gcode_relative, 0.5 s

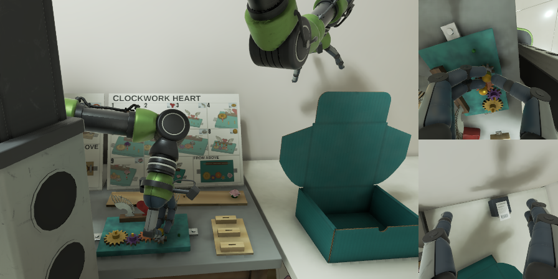R 729 -424 348, 56 -20 -81, 21 -91 37, 126, tips 0 -75 146, 12 74 147, -12 74 147. L 175 -107 32, 0 1 -100, -100 -4 0, 7, tips 0 13 129, 12 -11 131, -12 -11 130. Base. Camera -356 -356 463, 91 24 -33, 27 -96 3

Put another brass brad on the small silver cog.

T2 G91 G1 X-0.6 Y-0.4 Z-1.1 A0.0 B0.0 C0.0 S5.6
T2 M100 (thumb) 0.0 1.7 2.7
T2 M100 (index) 0.0 -0.8 1.4
T2 M100 (middle) 0.0 -2.6 2.4
